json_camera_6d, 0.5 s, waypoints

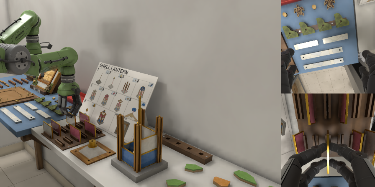R -314 90 1286, -1 95 30, -74 19 -64, 0, tips 18 -8 147, 18 8 146, -18 7 146, -18 -8 146. L -524 -109 1438, -1 95 30, 47 27 -84, 126, tips 18 74 147, 18 -74 147, -18 -74 147, -18 74 147. Base. Camera 561, 1 -95 -30
{"right": {"position": [-0.314, 0.090, 1.286], "rotation": [0.672, 0.234, -0.703, -0.741, 0.193, -0.644], "gripper": 0.000, "thumb": [0.018, -0.008, 0.147], "index": [0.018, 0.008, 0.146], "middle": [-0.018, 0.007, 0.146], "ring": [-0.018, -0.008, 0.146]}, "left": {"position": [-0.524, -0.109, 1.438], "rotation": [0.882, -0.132, 0.451, 0.470, 0.271, -0.840], "gripper": 0.126, "thumb": [0.018, 0.074, 0.147], "index": [0.018, -0.074, 0.147], "middle": [-0.018, -0.074, 0.147], "ring": [-0.018, 0.074, 0.147]}, "base": [0.000, 0.000, 0.000]}

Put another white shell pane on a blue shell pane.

{"right": {"position": [-0.243, 0.067, 1.228], "rotation": [0.665, 0.237, -0.708, -0.746, 0.190, -0.638], "gripper": 0.000, "thumb": [0.018, 0.001, 0.142], "index": [0.018, -0.005, 0.140], "middle": [-0.018, -0.006, 0.140], "ring": [-0.018, 0.005, 0.140]}, "left": {"position": [-0.524, -0.109, 1.437], "rotation": [0.882, -0.131, 0.452, 0.470, 0.273, -0.839], "gripper": 0.126, "thumb": [0.018, 0.074, 0.147], "index": [0.018, -0.074, 0.147], "middle": [-0.018, -0.074, 0.147], "ring": [-0.018, 0.074, 0.147]}, "base": [0.000, 0.000, 0.000]}
